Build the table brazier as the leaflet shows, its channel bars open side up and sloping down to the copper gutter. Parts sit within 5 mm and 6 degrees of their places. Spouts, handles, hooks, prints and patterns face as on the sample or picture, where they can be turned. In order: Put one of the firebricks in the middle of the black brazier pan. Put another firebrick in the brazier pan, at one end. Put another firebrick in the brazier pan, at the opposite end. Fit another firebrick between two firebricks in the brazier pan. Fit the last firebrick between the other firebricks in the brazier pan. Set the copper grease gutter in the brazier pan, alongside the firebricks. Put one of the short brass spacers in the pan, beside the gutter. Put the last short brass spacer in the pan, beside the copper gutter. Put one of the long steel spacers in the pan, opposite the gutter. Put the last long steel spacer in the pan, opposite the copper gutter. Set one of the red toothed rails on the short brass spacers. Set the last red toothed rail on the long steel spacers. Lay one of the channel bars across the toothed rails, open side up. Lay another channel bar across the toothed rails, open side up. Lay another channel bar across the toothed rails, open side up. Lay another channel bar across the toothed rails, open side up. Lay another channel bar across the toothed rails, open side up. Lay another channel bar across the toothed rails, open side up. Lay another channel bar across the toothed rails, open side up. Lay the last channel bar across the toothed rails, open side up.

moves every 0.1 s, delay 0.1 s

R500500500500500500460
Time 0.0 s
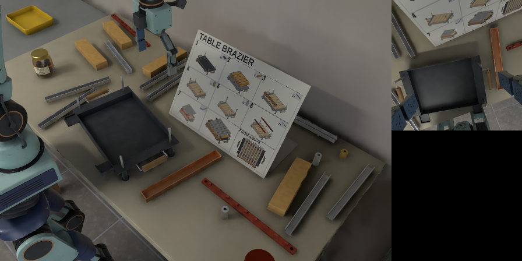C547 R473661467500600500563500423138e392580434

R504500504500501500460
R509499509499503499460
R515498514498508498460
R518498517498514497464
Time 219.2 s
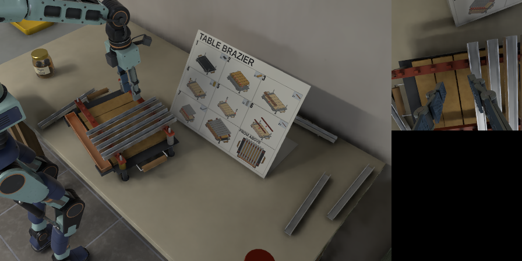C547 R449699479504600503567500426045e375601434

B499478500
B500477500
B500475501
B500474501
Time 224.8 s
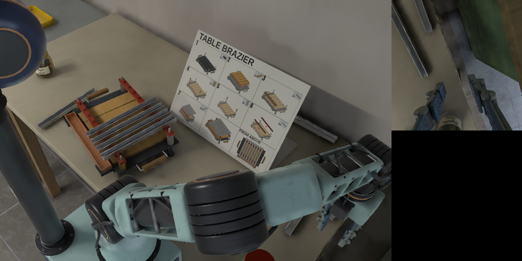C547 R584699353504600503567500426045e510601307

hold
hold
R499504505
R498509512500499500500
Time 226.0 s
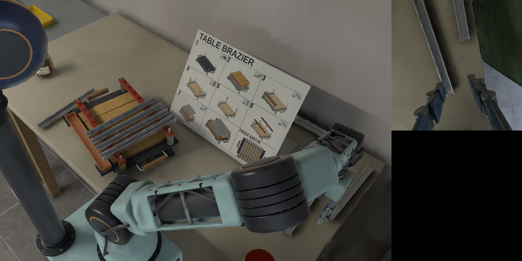C547 R580718379501600501577500436045e526609319

R497520517500498500500
R499514508
R500507502
hold
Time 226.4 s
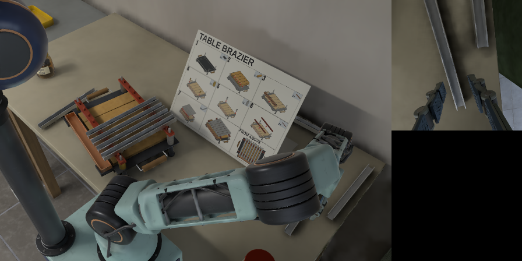C547 R579726386500600500578500438045e532614325

hold
hold
hold
R504501507
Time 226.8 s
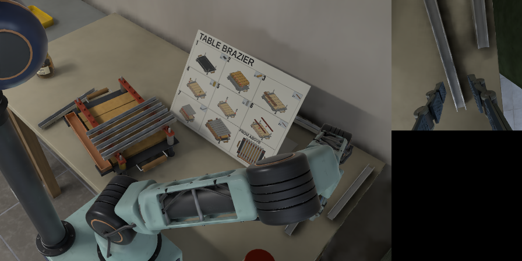C547 R579726386500600500578500438045e533614325

R508502514
R514505524
R518507528
R515511524
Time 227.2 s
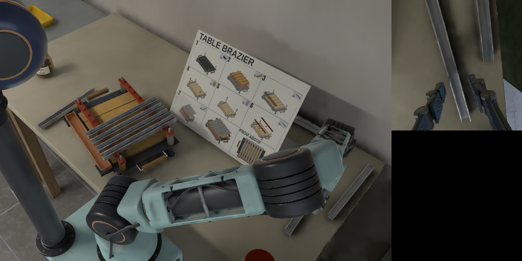C547 R584728393500600500578500438045e536617329

R509514516e512516513
R504513507
R501511502
R500506500
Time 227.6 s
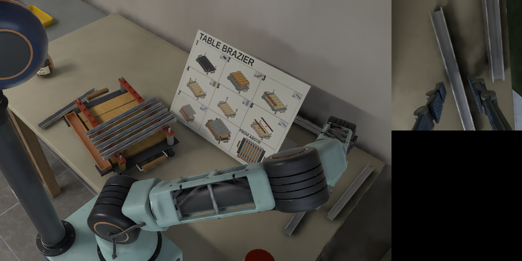C547 R587733399500600500578500438045e541623336

hold
hold
R500500499500500500465
R500500500
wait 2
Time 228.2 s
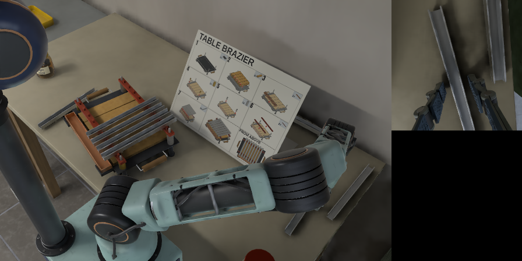C547 R587734399500600500578500438045e542624336

hold
hold
hold
hold
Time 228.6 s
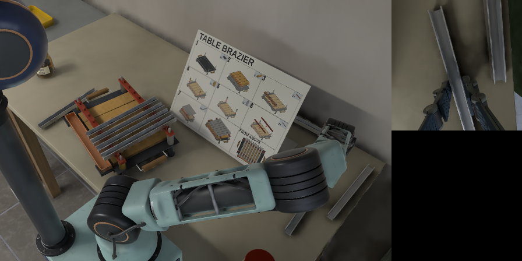C547 R587734399500600500578500438021e542624336

hold
hold
R500492500
R497483498
R486475493
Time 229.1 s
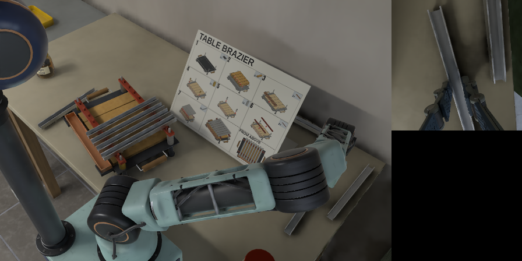C547 R587733399500600500578500438021e541623336

R474472488500501500500e480473484
R463474483e475470480
R457478481500501501500e470468480
R454481480500502501500e466468482
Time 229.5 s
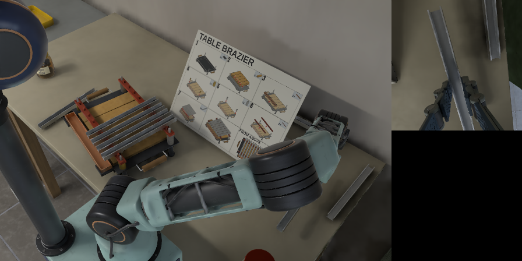C547 R577722394501600500578499437021e533612330

R453483482500503501500e465470485
R451484490500503500500e464471491
R450485498500502500500
R449486506500502501500
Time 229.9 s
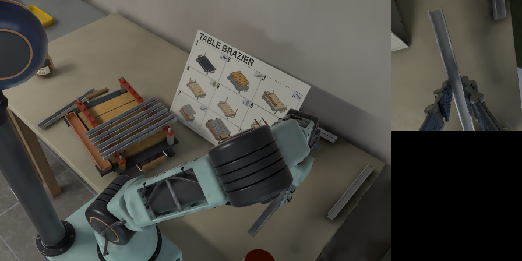C547 R557715387502600501575499434021e517598323

R449487513501503501500
R450488518e473482512
R452489522501502500500e478486513
R453490525501503500500
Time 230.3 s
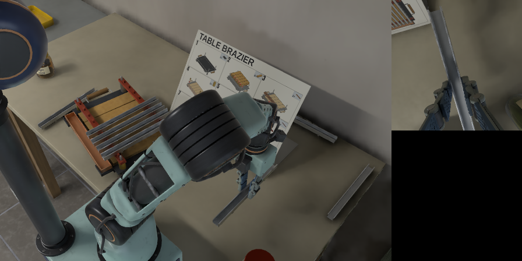C547 R535709392503600501573499432021e502587328

R453491528
R455491530501502501500
R456491531501503501500
R456491533501503500500
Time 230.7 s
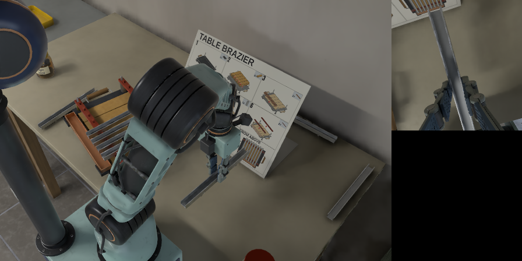C547 R515706404504600502571499429021e492582336

R457491534501502500500
R458492535502502500500
R458492535502502501500e484497525
R460492534502502501500e494500523
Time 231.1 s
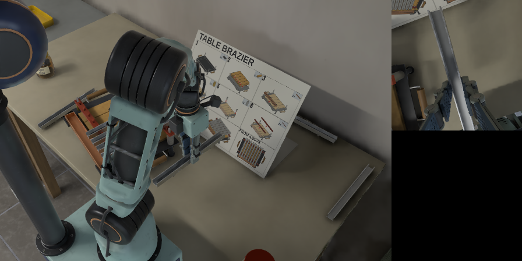C547 R498703416504600502568498427021e483578348

R462493533501502500500e510504522
R464494533501502500500e517507524
R462494534501502500500e514508529
R460494534501502500500e510508532
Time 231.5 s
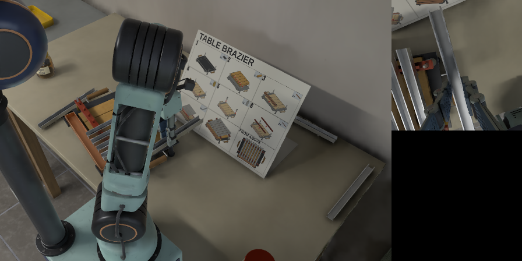C547 R479700432505600503565499424021e484579358

R459494534502502500500e507509534
R458493535502502500500
R458494535501502500500
R458496534501502500500
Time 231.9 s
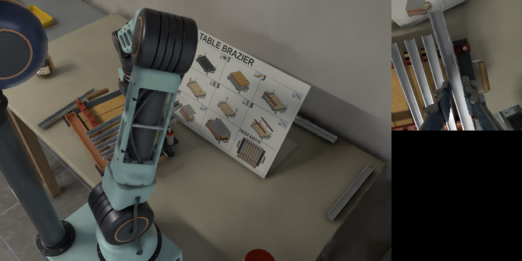C547 R462697447506600504562499421021e488584374

R457497535
R461503532502501500500e492519539
R465510529
R474514521
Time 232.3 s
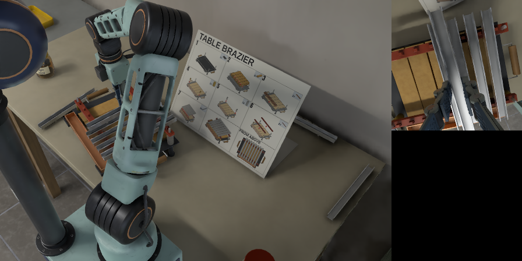C547 R446696460506600504560499420021e485591393

R486515511
R495511503
hold
R500500500
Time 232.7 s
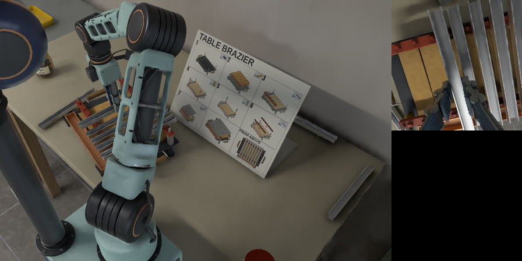C547 R437703468507600505560500420021e482597402

hold
hold
R500500501
R500501503
R500502505
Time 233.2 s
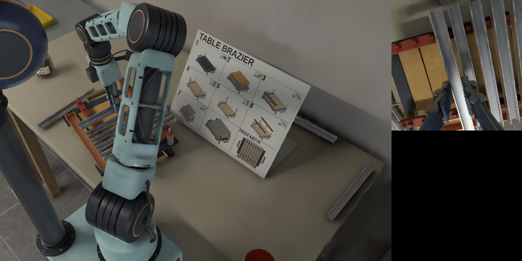C547 R437703468506600506560501420021e482597402

R501502505500501500500
R501502504
R501502504
R500503504
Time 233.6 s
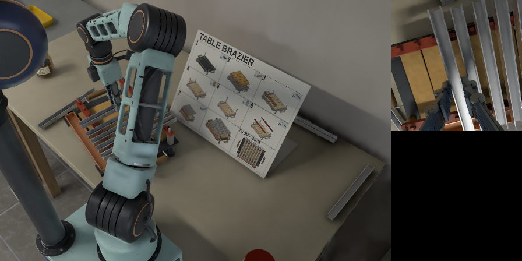C547 R437704470506600505559501419021e482598404

R500504503
R500504501
R500504500
R500505500
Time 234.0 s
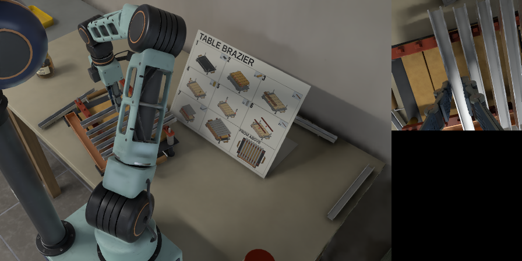C547 R437706472506600505559501419021e482599405

R500506500
R501505499
R501504499
R500504500
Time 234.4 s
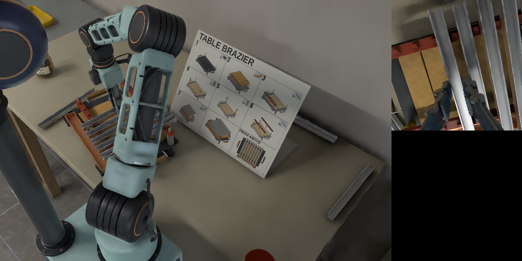C547 R437708472507600505559501419021e481600406

hold
hold
R500500500500500500510
R500500500500500500504
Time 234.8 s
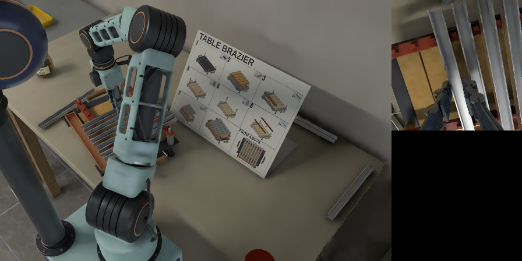C547 R438709472506600505559501419021e481600406

hold
R500501500
hold
hold
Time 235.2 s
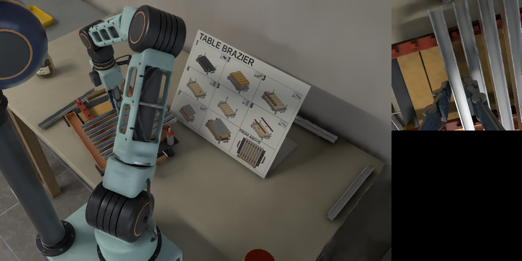C547 R437709472506600505559501419025e481600406

hold
R500492500
R498484500
R490481503e497498499
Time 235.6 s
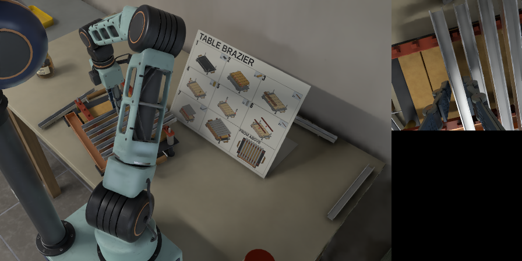C547 R437707472506600505559501419025e481600406

R479484507500499500520e492504506
R464490512499497500500e483510516
R453495514499495501500e476517523
R449499516499494501500
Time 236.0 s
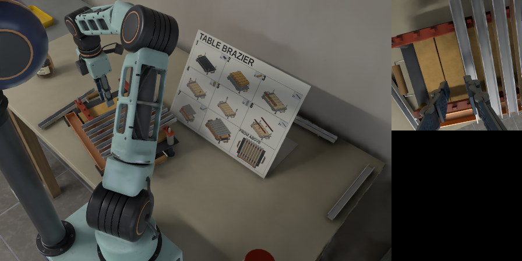C547 R426701475506600505561500421036e477601408

R449501516499493501500
R447502516499493502500
R448504516499494502500
R449508516499494502500e462532520
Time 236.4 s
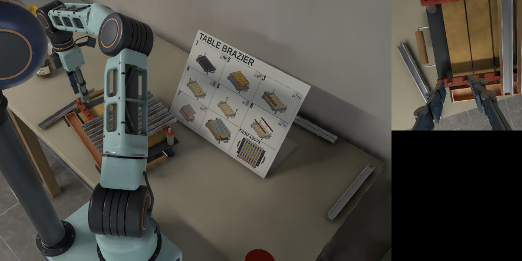C547 R403702483503600503569500427045e463611419

R450515515499493501500e459537518
R455524514499493501500
R462531512500494502500
R472538509500495502500
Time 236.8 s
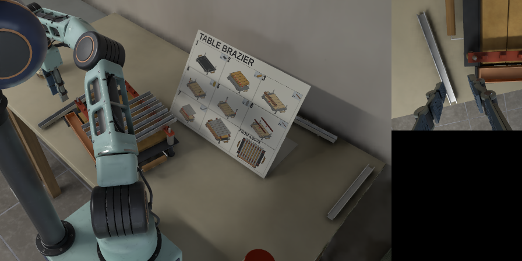C547 R383710489502600500575498434045e445628427

R483539507501496502500
R491533504
R497522502501499501500
R499511501
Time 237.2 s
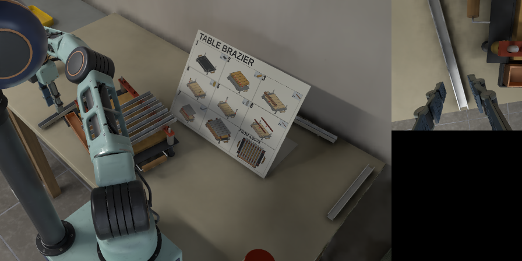C547 R376725491500600500578500438045e436640430

hold
hold
hold
hold
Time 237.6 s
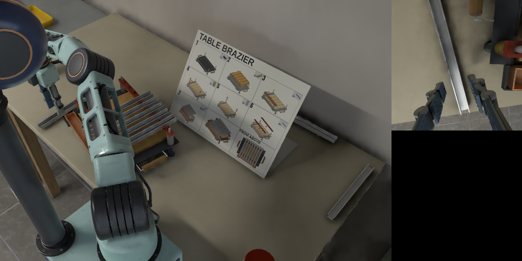C547 R376727492500600500579500438045e436641430

R504501505
R509502512
R515505520
R517508523500501500500
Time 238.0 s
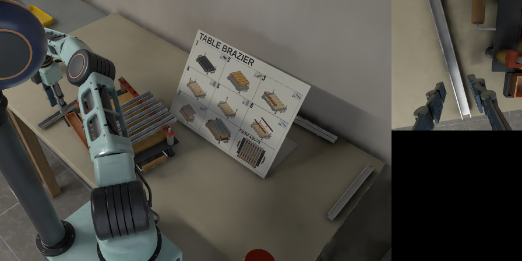C547 R378727495500600500579500438045e436642430

R514511519
R509513512
R504513505
R501510502
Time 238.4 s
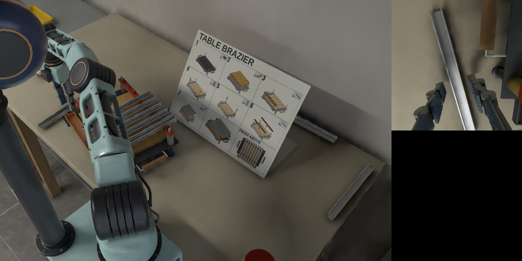C547 R384732502500600500578500438045e435650432

R500505501
hold
hold
R500500500500500500465
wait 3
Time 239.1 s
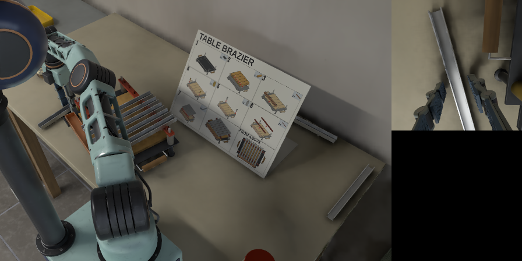C547 R384734502500600500578500438045e435651432

hold
hold
hold
hold
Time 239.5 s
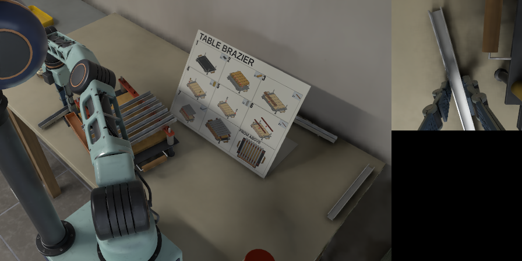C547 R384734502500600500578500438021e435651432

hold
hold
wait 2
R500493500
R500484500
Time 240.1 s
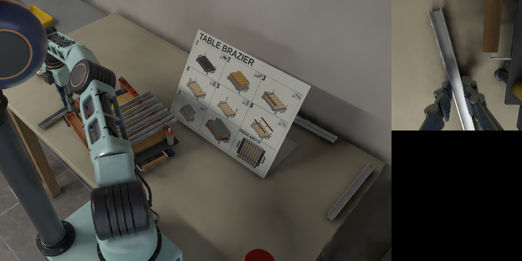C547 R384734502500600500578500438021e435651432

R501471499500501500500e502489499
R503461498500502500500e504482498
R507454497500503499500e508476495
R512452495501505499500
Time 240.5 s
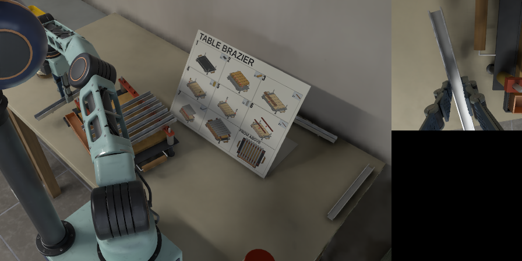C547 R384723502500600500577500437021e436646431

R519455491501506498500
R527460488501506498500
R534469484500506499500
R540479481500506499500
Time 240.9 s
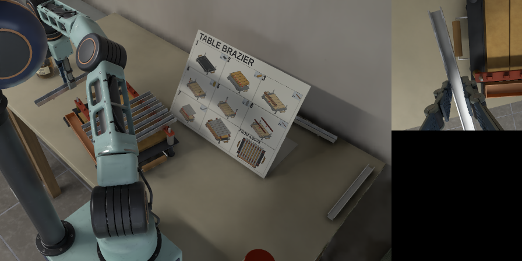C547 R394702498503600503571500430021e445630428

R543489479500506499500
R545496478501506499500e542469482
R547500478501506498500e539473480
R546501479500506498500e533476479
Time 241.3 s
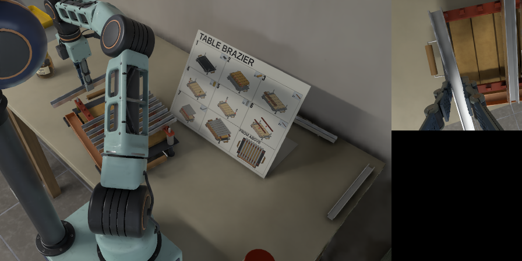C547 R413698488504600505564501423021e464613421

R542504479500505499500e528479479
R537506482500504499500e523484481
R525508488
R514509494
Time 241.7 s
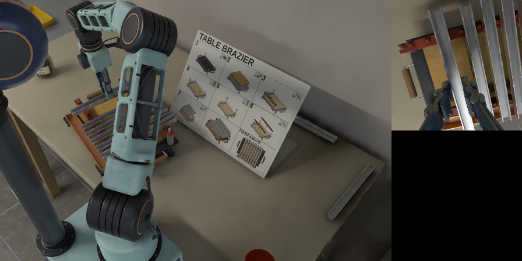C547 R430700480506600505559501419021e477604411

R505506497
R501502499
hold
hold
R500500501
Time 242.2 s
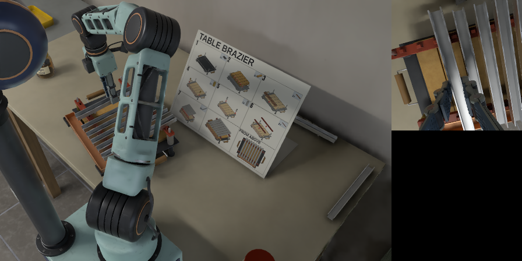C547 R432703479507600505559500419021e478603410

R500502501
R500504501
R500505501
R500504500
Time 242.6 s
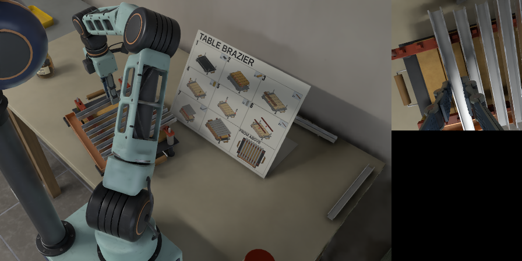C547 R432704479507600505559500419021e478604411

R500504500501500501500
R500504500
R501504500
R501504500
